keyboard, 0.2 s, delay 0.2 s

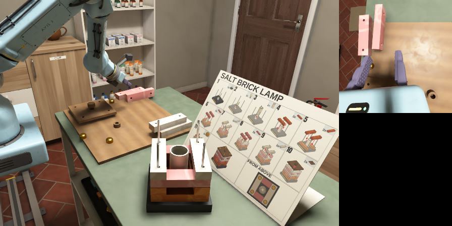R -172 408 1056, 50 68 53, 74 -1 -68, 49. Base. Camera 544, 1 46 89, 100 -2 0

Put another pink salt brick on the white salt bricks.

> a11 f21 w36 e3 j1
